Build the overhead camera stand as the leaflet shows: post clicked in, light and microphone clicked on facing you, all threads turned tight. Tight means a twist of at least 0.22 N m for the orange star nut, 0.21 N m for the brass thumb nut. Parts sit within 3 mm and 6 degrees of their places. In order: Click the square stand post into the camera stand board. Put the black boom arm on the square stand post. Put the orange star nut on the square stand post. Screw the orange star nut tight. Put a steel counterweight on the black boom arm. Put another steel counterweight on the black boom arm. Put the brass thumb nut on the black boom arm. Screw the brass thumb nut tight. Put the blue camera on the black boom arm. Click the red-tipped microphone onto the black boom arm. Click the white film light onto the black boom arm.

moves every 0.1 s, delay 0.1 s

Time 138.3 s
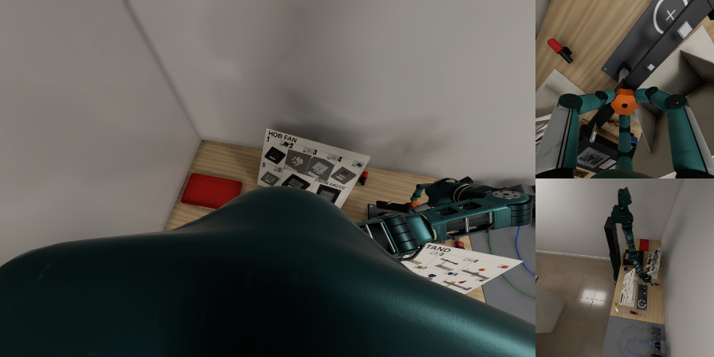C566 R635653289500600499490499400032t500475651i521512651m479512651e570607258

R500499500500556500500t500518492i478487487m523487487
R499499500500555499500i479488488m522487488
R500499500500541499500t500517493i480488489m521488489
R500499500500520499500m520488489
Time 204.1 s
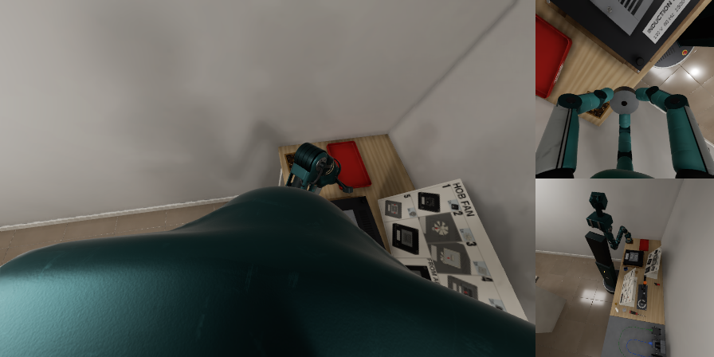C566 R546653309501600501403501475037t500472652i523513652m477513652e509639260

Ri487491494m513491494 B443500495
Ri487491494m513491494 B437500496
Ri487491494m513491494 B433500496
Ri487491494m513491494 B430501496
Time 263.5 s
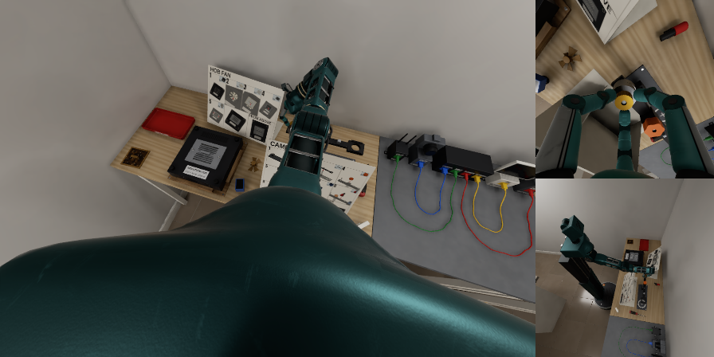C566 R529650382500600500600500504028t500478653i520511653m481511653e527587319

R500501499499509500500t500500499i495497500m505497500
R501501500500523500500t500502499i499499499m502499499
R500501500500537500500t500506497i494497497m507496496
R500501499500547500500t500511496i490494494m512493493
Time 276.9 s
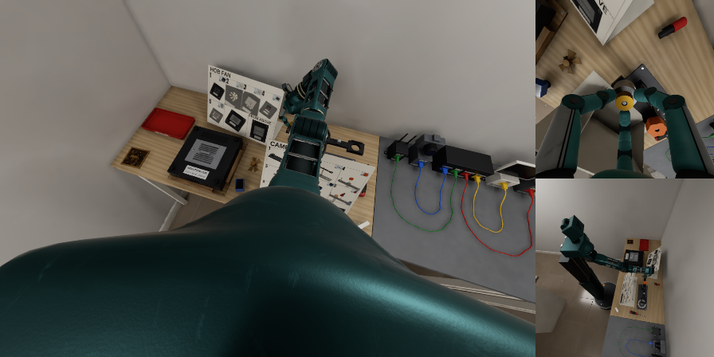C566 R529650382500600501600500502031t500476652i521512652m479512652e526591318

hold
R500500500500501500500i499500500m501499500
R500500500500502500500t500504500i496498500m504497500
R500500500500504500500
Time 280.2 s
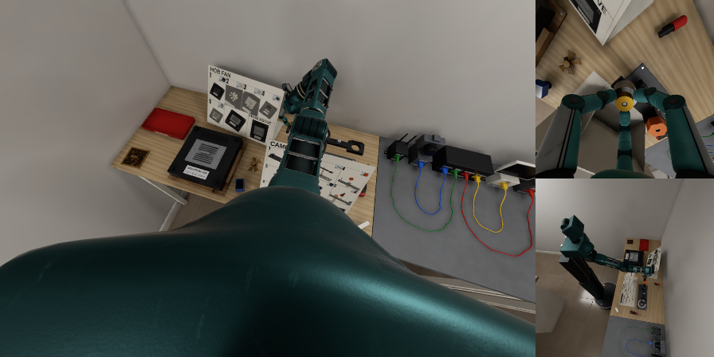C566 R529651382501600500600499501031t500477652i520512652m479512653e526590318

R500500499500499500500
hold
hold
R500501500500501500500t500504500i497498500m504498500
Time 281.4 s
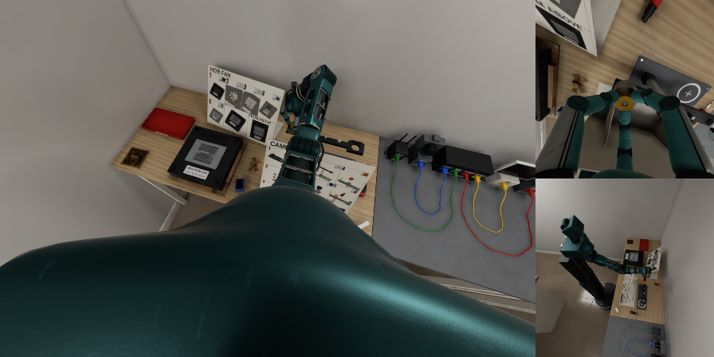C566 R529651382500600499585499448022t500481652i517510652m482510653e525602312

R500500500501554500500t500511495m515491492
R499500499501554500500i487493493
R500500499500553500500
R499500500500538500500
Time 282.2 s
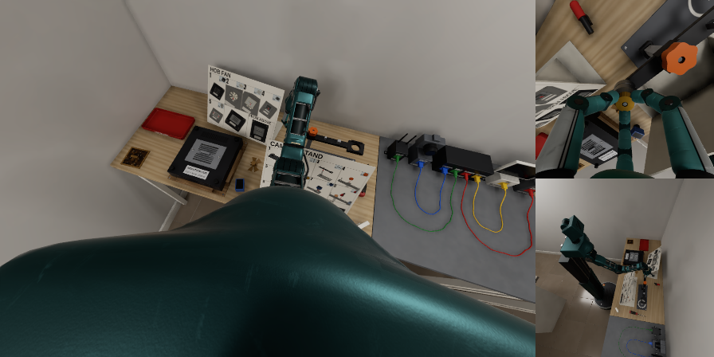C566 R529651382499600500500500400022t500481652i517510652m483510652e516616303

Ri491495496
hold
R499499500
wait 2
Rt500505498i493496497m507496497
R499500500500498500500t500501499i498499499m502499499
R499500500500491500500t500499500i501500500m499500500
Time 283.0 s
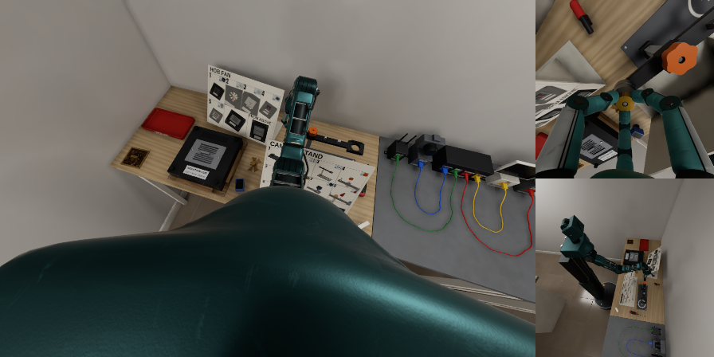C566 R529651382499600500500500400022t500481652i517510652m483510653e516615303

R499499500500482500500t500499500i501501500m499501500
R500500499500469500500t500498500i501501500m498501500
R500500500500457500500t500498500i502501500m497501500
R500500500501450500500t500497500
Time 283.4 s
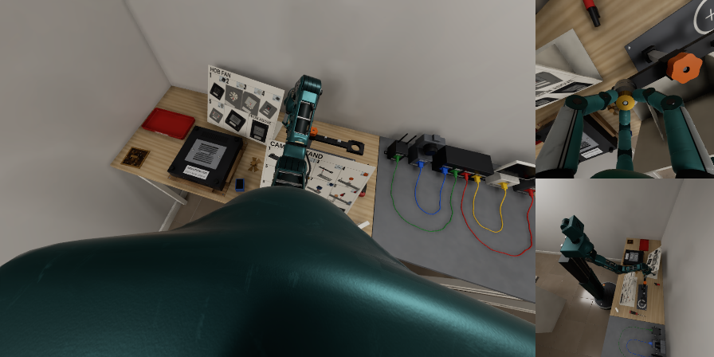C566 R529651382500600499525500403027t500479652i520511653m481511653e518614304

R500499500501449500500t500498500i501501499
R501500500500449500500
R501499501500450501500
R500499501500455501500
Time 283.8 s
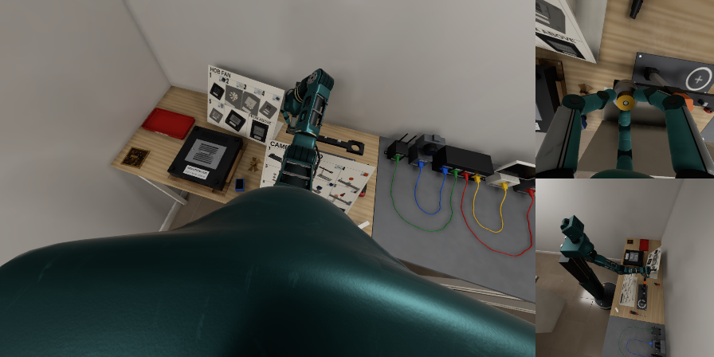C566 R528651382501600500583499444031t500476652i521512652m479512653e523606310

R500499500500461500500
R500500500500468500500
R500499500500481500500t500499500
hold
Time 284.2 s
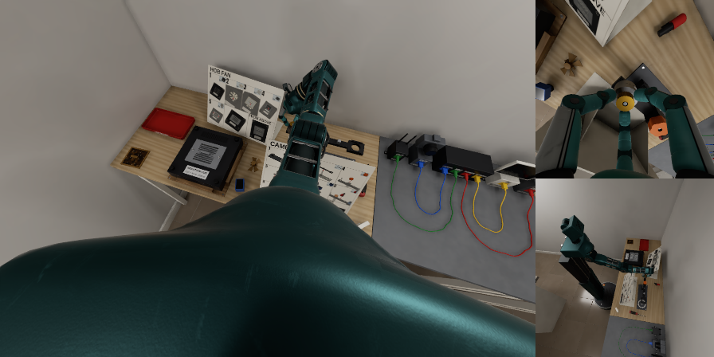C566 R529651382500600500600500498031t500476652i521512652m479512653e526590318

hold
R500500500
hold
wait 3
R501500500t500504500i497499501m504498500
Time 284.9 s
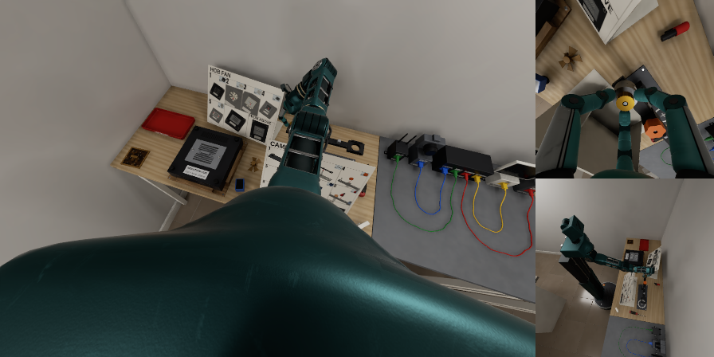C566 R528651382500600500600500504032t500475652i521512652m479512653e526588319

R501500500500502500500t500505500i497498500m505497500
R500500501500504500500t500505500i496498500
R500501500500508500500t500505500i495497500m501499500
R500501500500522500500t500499500
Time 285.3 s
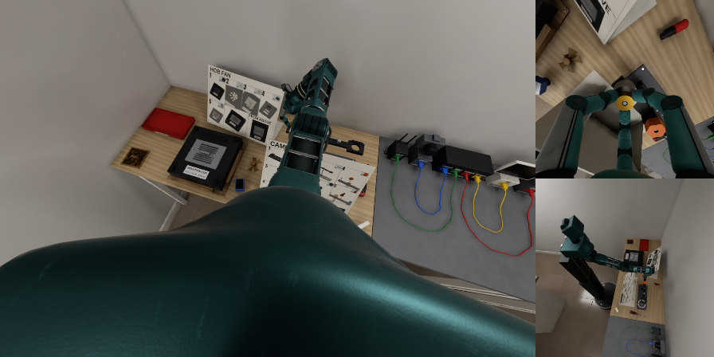C566 R529651382500600500600500500025t500480653i518511652m482511653e526588319

R500501500500536500500t500502499i499499499m504498498
R500501500500546500500t500506497i494497496m510494495
R500501500500551500500t500511496i490494494m514492493
R500500499501553500500t500512495i487492493m516490492
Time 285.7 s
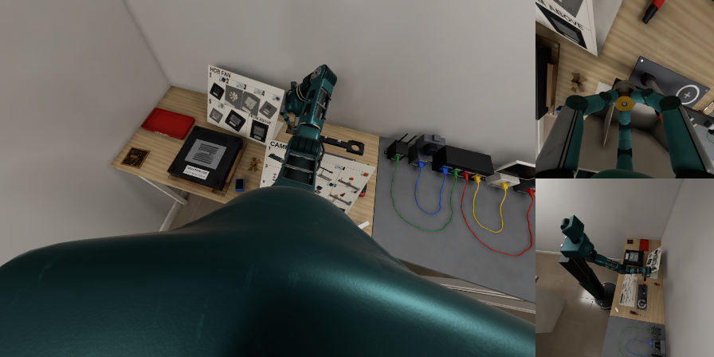C566 R529651382500600500586500450023t500480652i517510652m482510653e525602312

R500500500501553500500
R499500500500554500500
R500500500500554500500
R499500500501540500500
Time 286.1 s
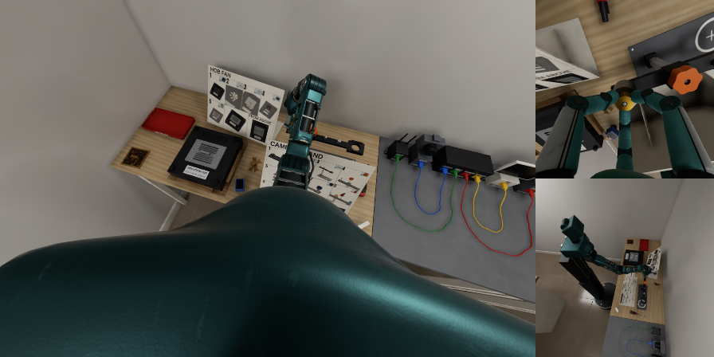C566 R529651382500600500527500404022t500481652i516509652m483510653e519613305

R499500501501520499500
hold
hold
Ri488493494m514491493
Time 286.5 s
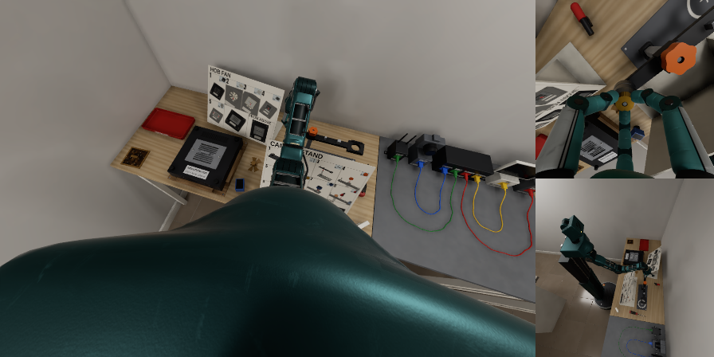C566 R529651382501600501500501400022t500481652i516509652m483510653e516616303

R500500500499499500500t500505498i494497497m507496497
R500500500499497500500t500499500i500500501m500500501
R500500501500491500500i501500500m499500500
R500500500500482500500t500498500i501501500m499501500
R500500500499469500500t500498500i501501499m498501499
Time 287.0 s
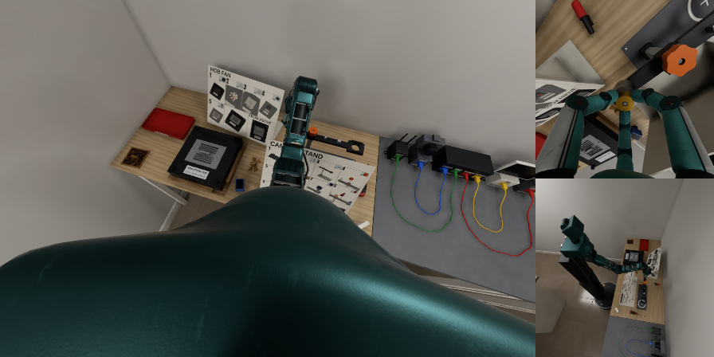C566 R529651382501600500505500400025t500480653i518510653m481511654e516615303

R500500500499457500500t500497500i502501499m498501499
R500500500500450501500
R500500500500448501500
R500500501500449501500t500499500
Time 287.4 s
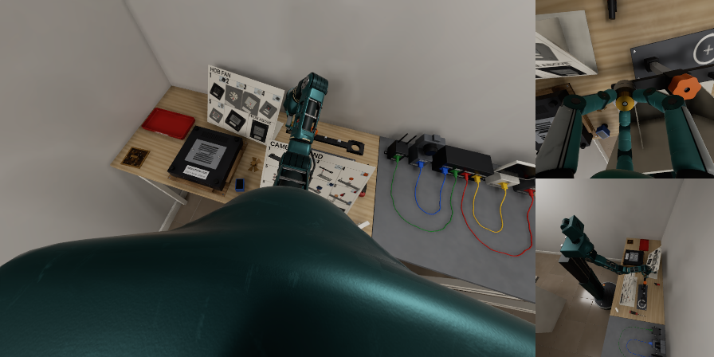C566 R529651382501600500557499418030t500477653i520511652m480512652e521611306

R500499501499450500500i501500501
R500499500500456500500
R499499500500463501500
R500500500499468500500
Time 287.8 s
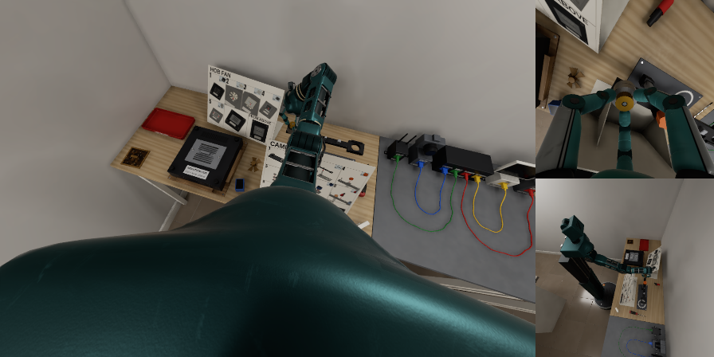C566 R529651382501600500597499474031t500476653i521512652m479512652e525598315

R500499500500479500500
hold
hold
hold
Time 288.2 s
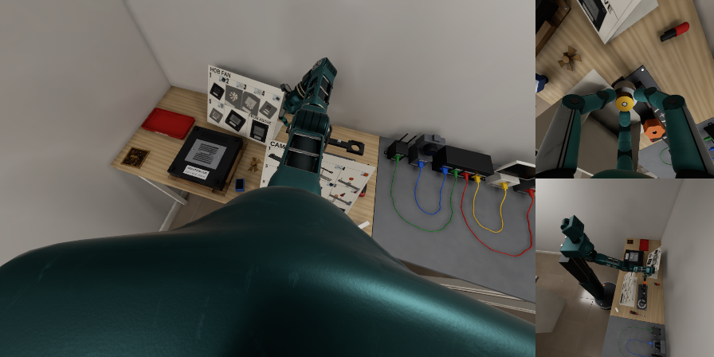C566 R529651382500600500600500505031t500476653i521512653m479512652e526586320

Rt500505500i495497500m504498500
R500500500500502500500
R500500500500504500500t500505500i495497500m504498500
R500501500500508500500t500501500i495497500m500500499
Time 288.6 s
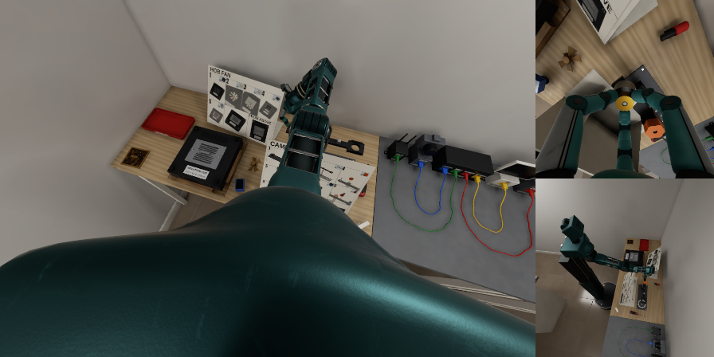C566 R529651382500600500600500503025t500480653i518510653m481511653e526587320

R500501500500521500500t500504498i495497497m505497497
R500501500500534500500t500508496i490494494m511494495
R500501499500542500500t500512495i487492492m516491493
R500500499500548500500t500511495
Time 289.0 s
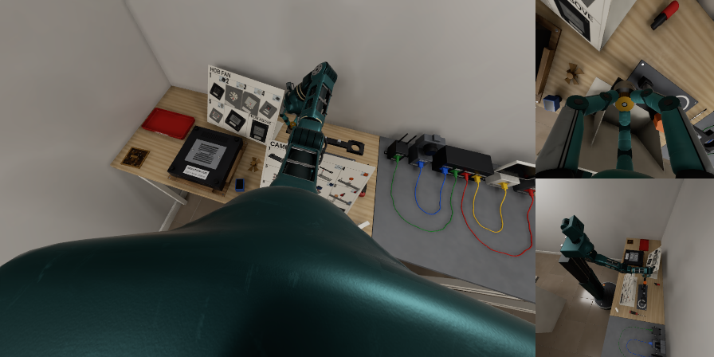C566 R529651382501600500595499469023t500481652i516509652m482511652e525597315

R500500499500552500500m514492493
R500500499500554500500
R499500499500554500500
R499500499501554500500
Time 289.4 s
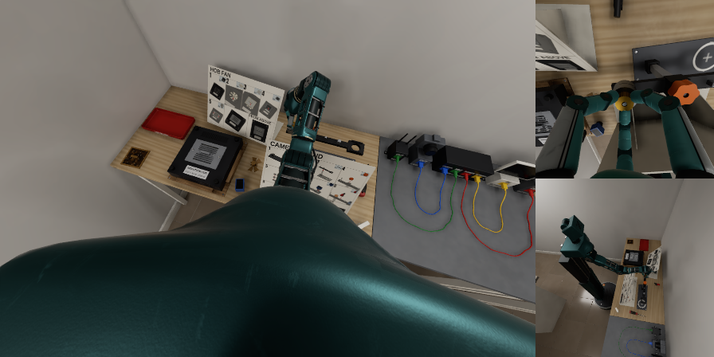C566 R529651382500600499549499413022t500481652i516509652m482510652e521611307

R499500500501545500500
R499500500501524500500
R499500500500507499500
hold
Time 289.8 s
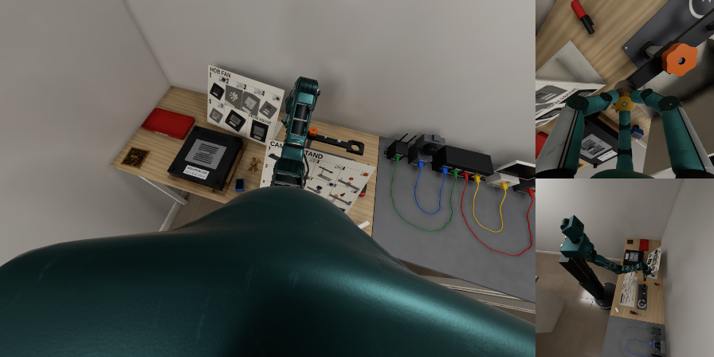C566 R529651382499600501501501400022t500481652i516509652m482510652e516616303

Rt500507497i491495496m509494496
Rt500504499i495497498m505497498
Rt500501500i499500500m501500500
R499500500500496500500t500499500i501500500m499500500
R499500500500488500500t500499500m499501500
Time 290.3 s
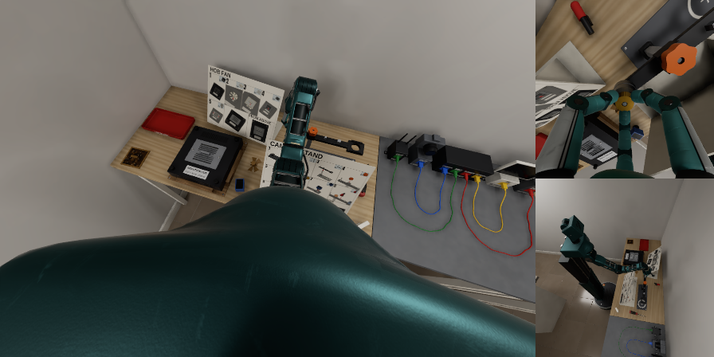C566 R529651382500600500501500400024t500480653i517510653m482511652e516616303

R500500500499477500500t500498499i501501499m498501499
R500500500499464500500t500497499i501501499
R500500500500454500500m499501500
R500500500500450500500i501501499
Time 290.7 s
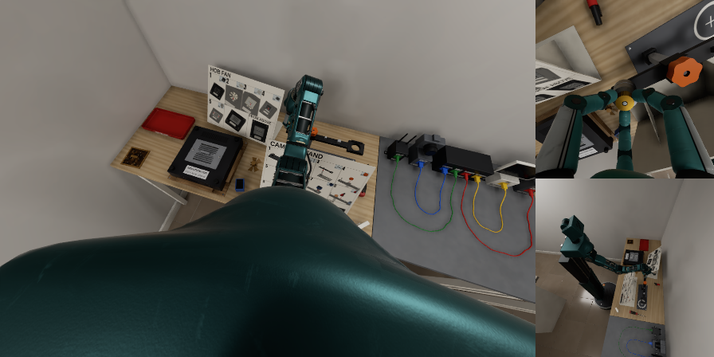C566 R529651382500600499532499405028t500478652i519511652m480511652e519614305

R500499501500449500500i501500500
R500499501500449501500i501501500
R500499501500452501500
R500500500500457500500
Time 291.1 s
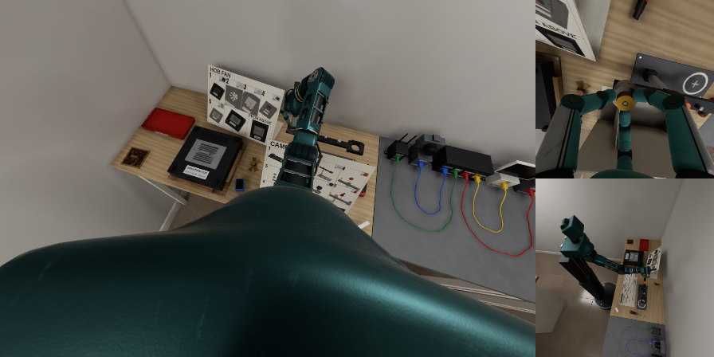C566 R529651382501600500587499450030t500476652i520512652m479512652e524604311

R500500500500462500500
R499499500500473500500
R499499500500487500500
Rm499500500
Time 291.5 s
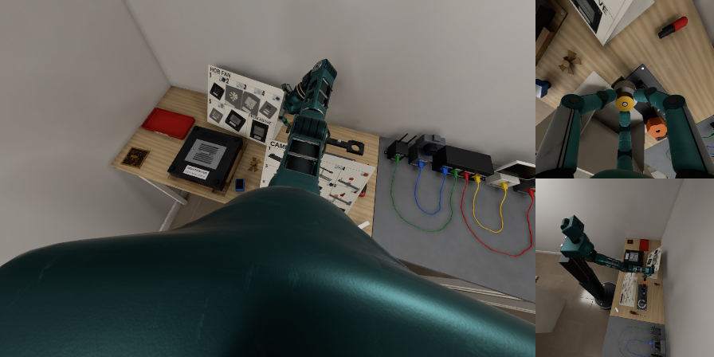C566 R528651382501600500600499501031t500476652i521512652m479512652e526589319

hold
Rt500499500
Rt500503500i497498500m504498500
R500500500500501500500
R500500500500503500500i497498500
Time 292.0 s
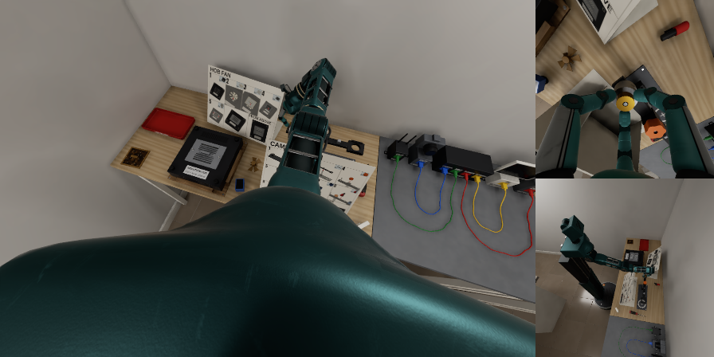C566 R528651382501600500600499504030t500476652i520512652m479512652e526588319

R500500500500506500500t500503501i496498500m499500500
R500500500500517500500t500503501i501500500
R500500500500532500500t500504501
R501501499500544500500t500502498i496498498m506496497
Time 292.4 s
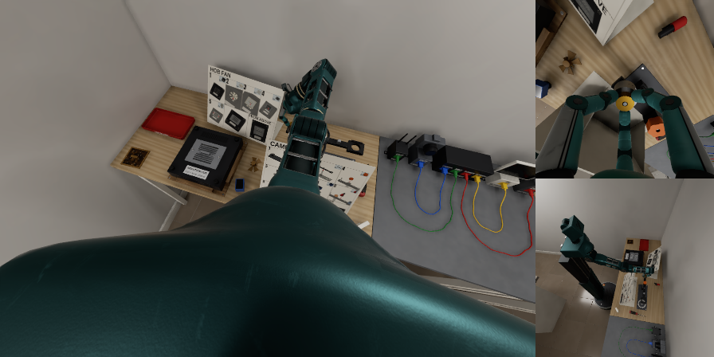C566 R528651382501600500600499492026t500480653i518510653m480512653e526592317

R501500499500550500500t500506496i490494495m511494495
R501500499501553501500t500510494i485491493m515491493
R500500500501553501500i487492494m513493494
R500499500500553500500
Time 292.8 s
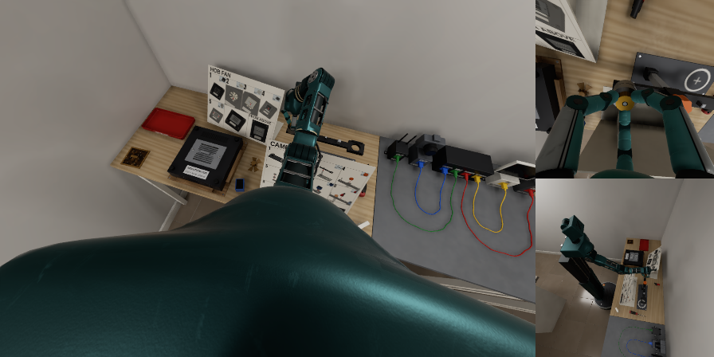C566 R529651382500600499572499431022t500481652i517510652m483510652e523608308

R500499500500554500500
R500499500501546500500
R500499500501526500500i488492494
Rt500509496i490493495m510493495
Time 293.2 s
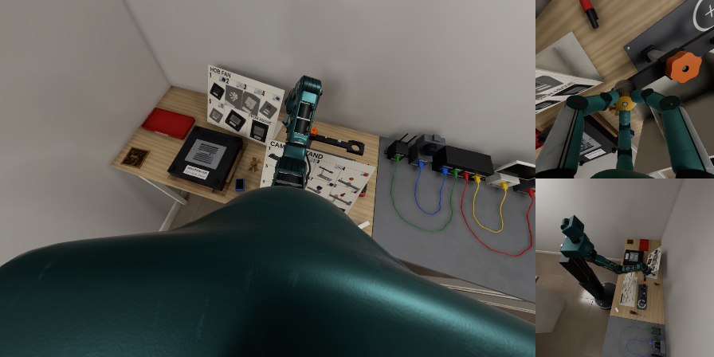C566 R529651382499600500508500400022t500481652i517510652m483510652e517615303

Rt500508496i490493495m509493496
R500499500500500500500i490493495m509493496
Rt500507497i492494496m507494497
Ri492494496m508494496
Ri492494496m508494496
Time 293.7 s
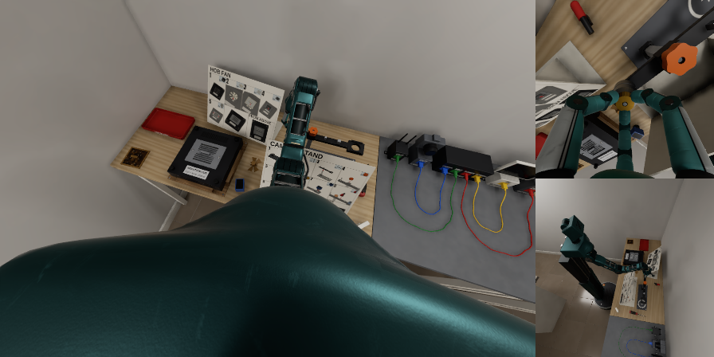C566 R529651382500600500500500400022t500481652i517510652m482510652e516616303

Ri492493496m508494496
Ri492493496m507494496
R500498499i492493496m507493496
Ri492493496m507493496
Ri492493496m507493497
Ri492492495m508493496
Rt500506497i493493496m507494497
Rt500503499i497497499m503497499
R500499500500499500500t500499500i501500500m499500500
R499499500500493500500t500499500
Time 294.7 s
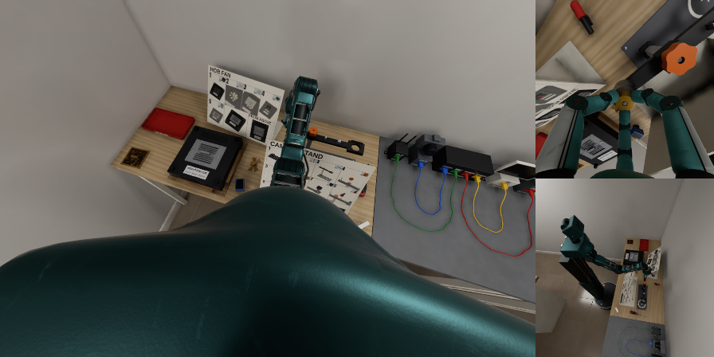C566 R529651381499600500500500400023t500481652i517510652m482510652e516616303

R500499499500485500500t500498500i501501500m499501500
R500500499500472500500t500498500i502501500m498501500
R500501500500459500500
R500500500500451500500
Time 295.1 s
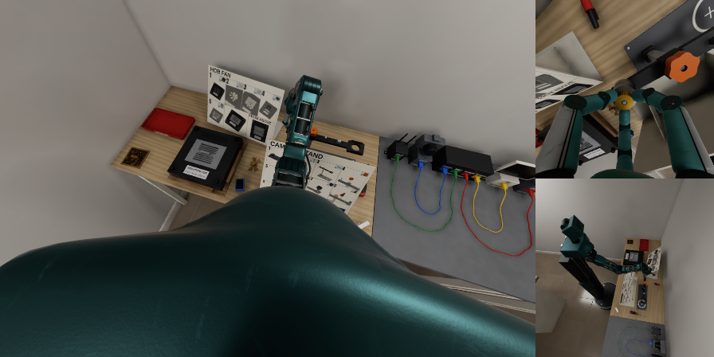C566 R529650382500600500522500402027t500478652i519511653m481511653e518615304

R500500500500449500500t500499500
R500500500500449500500
R500500500500450500500t500499500i501500500
R500499500500453501500t500499500
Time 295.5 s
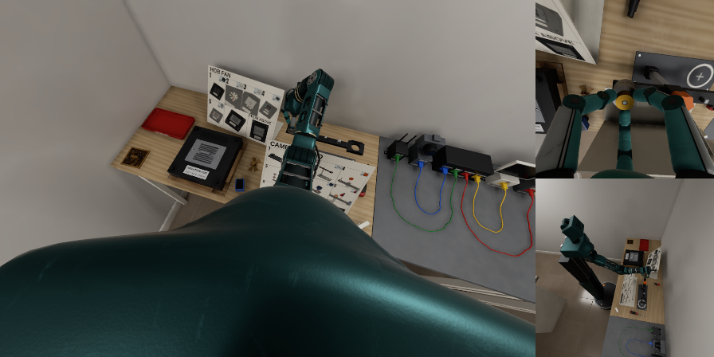C566 R529651381501600500581499441030t500477652i520512653m479512653e523606309

R500499500500458501500
R500499500500465500500
R500500500500480500500
R499500500500493500500
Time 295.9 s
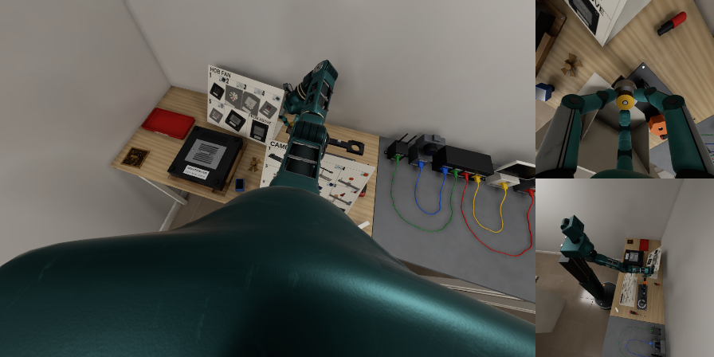C566 R529651381500600500600500498031t500476652i521512653m479512653e526591318

R500500500
hold
hold
hold
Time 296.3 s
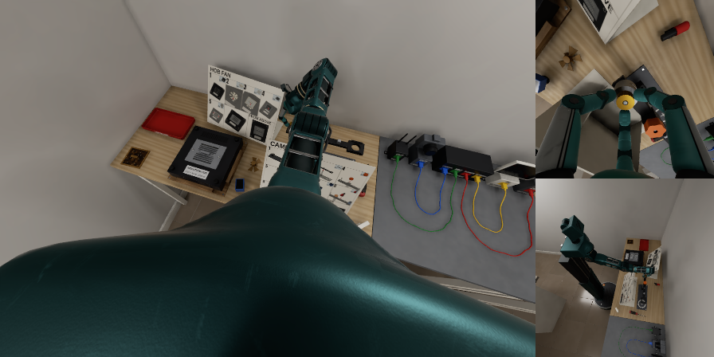C566 R529650381500600500600500504031t500476652i521512653m479512653e527588319

hold
hold
R500501500
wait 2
Rt500501500i498499500m501499500
R500499500500502500500t500504500i495497500m505497500
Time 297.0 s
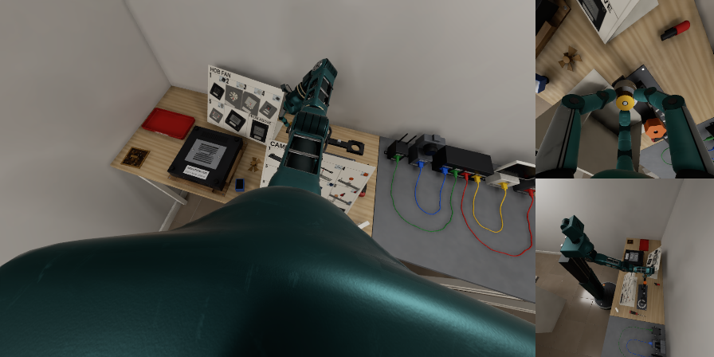C566 R529651381500600500600500504031t500476652i521512653m479512653e527588319

R500499500500504500500
R500500500500509500500t500504501i495497500m505497500
R500501500500524500500t500502500i499500499m501500499
R500501500500539500500t500504498i494496497m507496497
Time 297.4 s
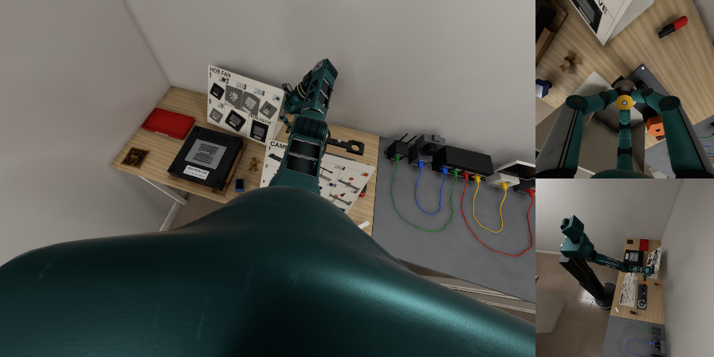C566 R529650382500600500600500494024t500479653i517510654m482510654e526590318

R500501499500548500500t500508496i489494494m512493494
R500501500500552500500t500511495i485491492m516491492
R499500500501554500500
R499500500501554500500
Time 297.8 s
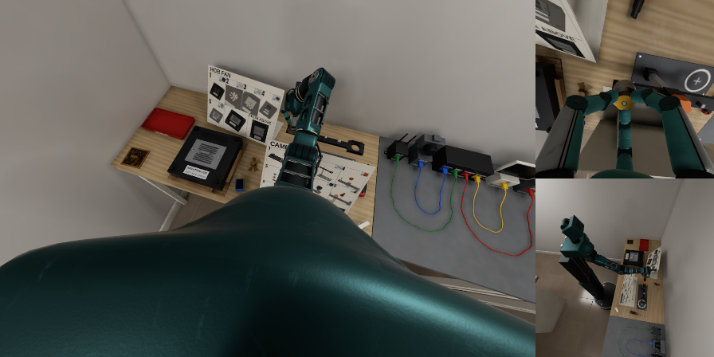C566 R529651382500600499573500431022t500480652i516509652m483510653e523606309

R499500500500553500500
R500500500500552500500
R499500501500536499500
R499500501500516499500
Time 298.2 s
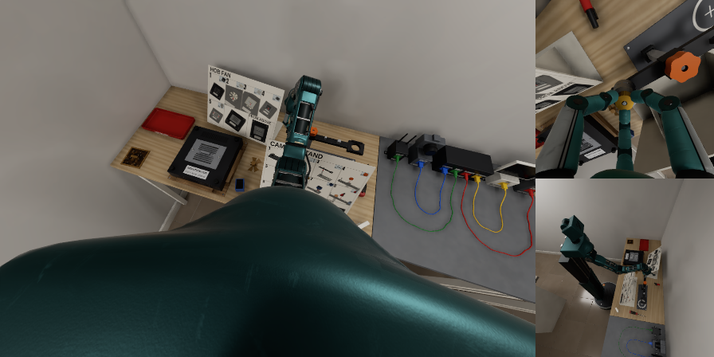C566 R529651382500600500507500400022t500480652i516509652m483510653e517615304

hold
hold
Rt500508496i488493494m512493493
R500500500500498500500t500503499i495497498m505497498
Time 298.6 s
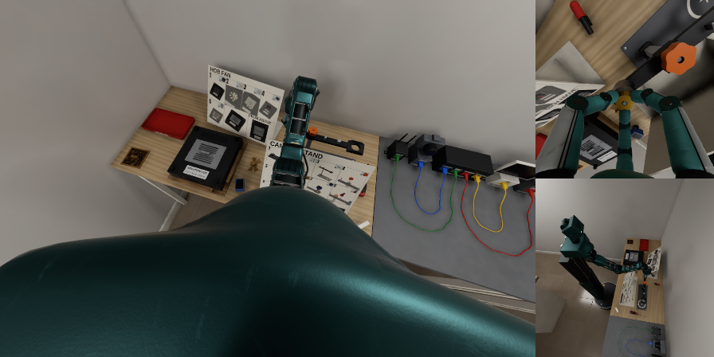C566 R529651382500600500501500400022t500481652i516509652m483510653e515615304

R500500500500491500500t500499500i501500500m499500500
R500500500500482500500t500499500
R500500500500469500500t500498500i501501500m499501500
R500501500500457500500t500498500i501501500m498501500
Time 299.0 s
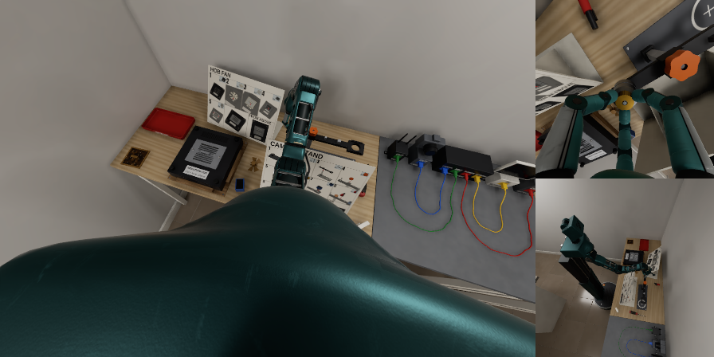C566 R529651382501600500518500402025t500479652i518511653m482511653e517615304

R500500500500451500500t500497500i502501500m497502500
R500500500500449501500t500498500i502501499
R500500501500449501500t500499500
R501500501500450501500
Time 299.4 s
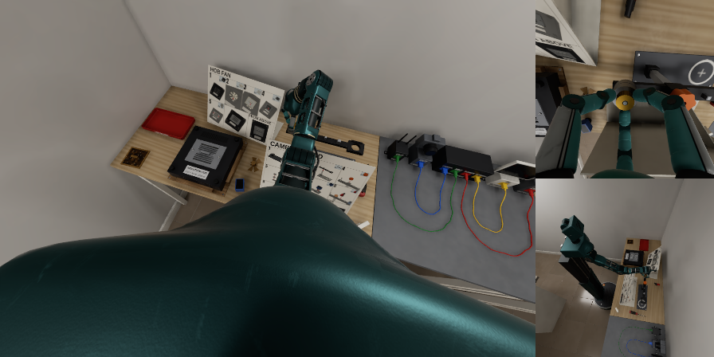C566 R529651381500600500577500437031t500476652i520512652m479512653e522609308

R500499500500455500500
R500499500500461500500
R500500500500468500500
R500499500500481500500
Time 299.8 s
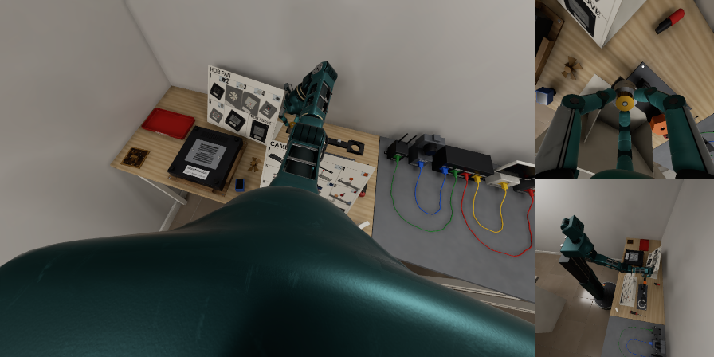C566 R529651382500600500600500493032t500476652i521512652m479512653e526595316

hold
hold
R500500500500500500500
hold
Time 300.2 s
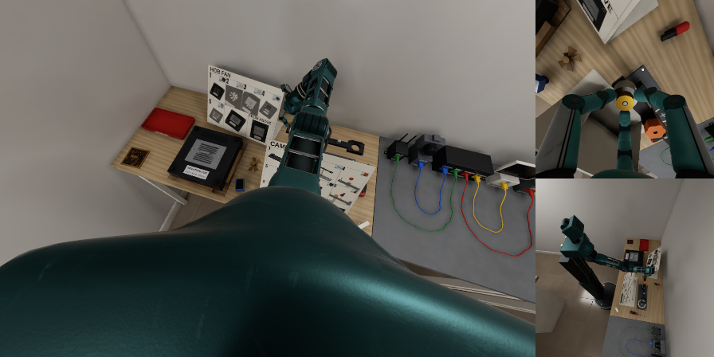C566 R529651382500600500600500504032t500476652i521512652m479512653e526588319

hold
R500500500500501500500t500504500i497498500m504497499
R500500500500502500500t500505500m505497499
R500500500500504500500t500505500i496498501m505497500
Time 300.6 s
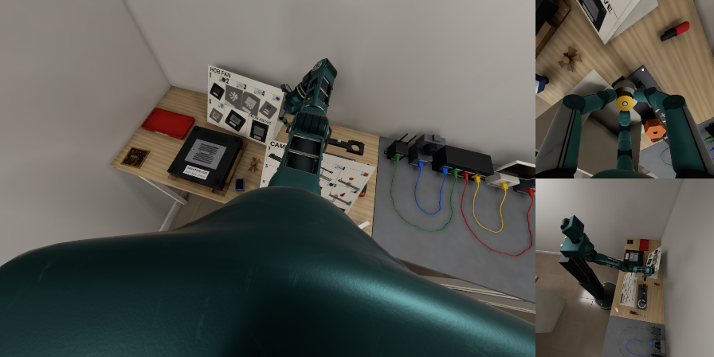C566 R529651382500600500600500504028t500478653i520511652m480511653e526588319

R500500500500508500500t500505500i496498500m501500500
R500500500500522500500t500501500i499500500m501499500
R501501500500536500500t500511495i486492493m515491492
R501501500500546500500t500520489i477487485m526485484
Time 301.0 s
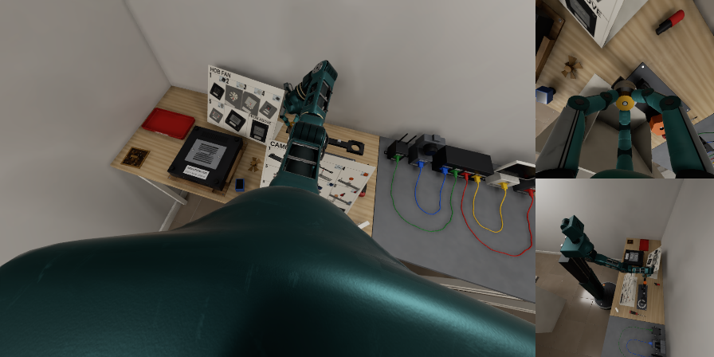C566 R529651382500600500598500482025t500480653i518510653m481511653e526594317

R501501500500551500500t500524486i472484480m530483479
R500500500500544501500t500526484i470483477m532482476
R500500500501531501500t500528483i467481475m534480473
R500499500500521500500
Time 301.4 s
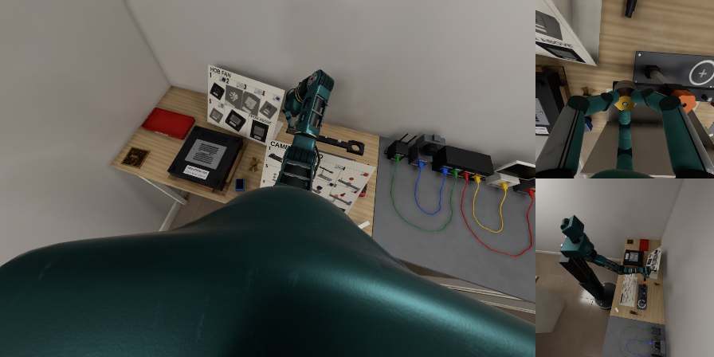C566 R529651382499600500568500427020t500482652i516509651m483510652e523608308

R500499500500518499500t500522488i474485482m528484481
R500499500500518499500t500519490i476487485m525485484
R500499499500518500500
R500500499500526500500
